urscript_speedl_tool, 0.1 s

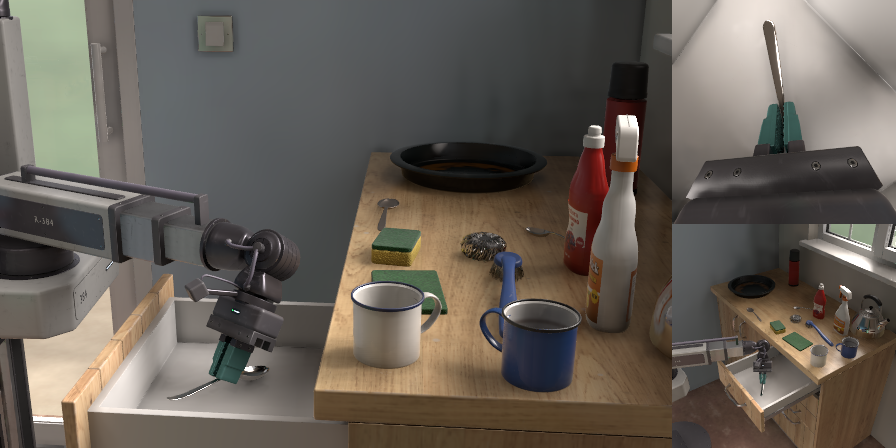R -161 584 1114, -36 83 -42, -74 1 67, 6. Base. Camera 1382, 0 31 95, 100 0 0

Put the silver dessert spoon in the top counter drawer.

speedl(in_tool([0.004, 0.000, -0.002, -0.01, 0.04, 0.00]), a=5)
rq_move(254)
set_base([0.000, 0.000, 0.00])
